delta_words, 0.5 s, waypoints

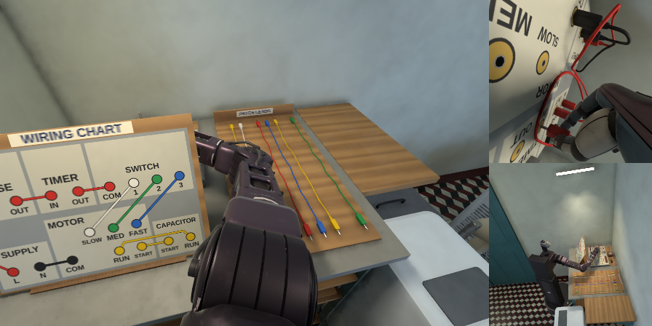R -392 415 531, -54 47 70, -79 1 -61, 2, tips 16 28 104, 16 47 106, 6 38 53, -8 36 47, -18 35 43. Base. Head -80 42. Camera 485, 0 67 74, 100 0 0

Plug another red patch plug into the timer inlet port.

R right 1 down 12 away 2 tipaway 0 close 1t503529487i504472484m500500500r500499501l500499501 B500500500 E502500
